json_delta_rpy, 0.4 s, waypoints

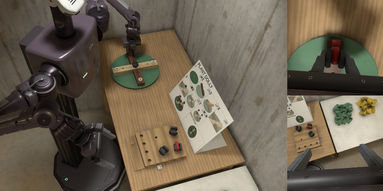R 390 -312 445, 60 24 -76, 41 -91 3, 110. L 90 560 85, -14 19 -97, 79 61 0, 37. Base. Camera 650 -731 1393, -21 58 -79, 93 37 3

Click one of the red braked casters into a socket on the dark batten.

{"right": {"position": {"x": -0.3, "y": -3.4, "z": -0.4}}, "left": {"position": {"x": -0.8, "y": -2.2, "z": -17.5}, "rotation": {"roll": 0.1, "pitch": -0.1, "yaw": 0.0}, "grip": 0.25}, "base": {"forward": 0.1, "left": 0.0, "turn_left": 0.0}}
